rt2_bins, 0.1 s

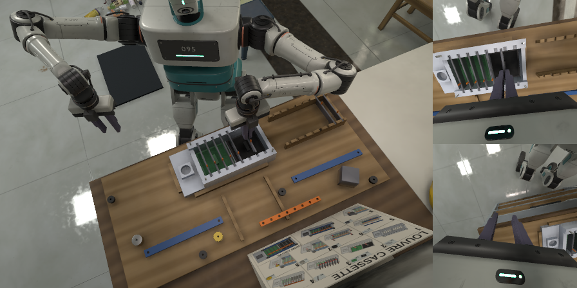R 391 -270 151, 0 0 -100, -13 99 0, 40. L 373 213 127, -1 2 -100, -48 87 2, 4. Base. Camera 843 216 1006, -43 -11 -89, -10 99 -7

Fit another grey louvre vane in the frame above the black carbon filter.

0 128 128 128 128 128 128 176 129 125 123 128 128 128 254 128 128 128
